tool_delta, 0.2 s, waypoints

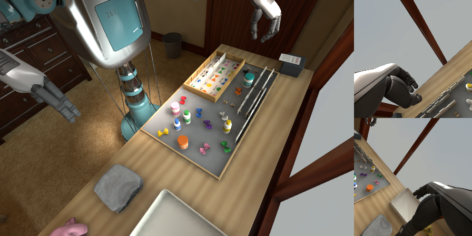R -298 281 252, 0 100 0, 90 0 -45, 96, tips 15 -12 123, 21 106 124, 4 106 125. L 278 350 605, 0 100 1, -81 0 58, 16, tips 15 -31 124, 21 -62 125, 4 -62 125. Base. Camera 763, -5 81 59, 100 7 0

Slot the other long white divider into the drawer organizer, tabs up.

R500500500500500500500t500500500 L508485497501500500501t500500500m500500500 B500500500
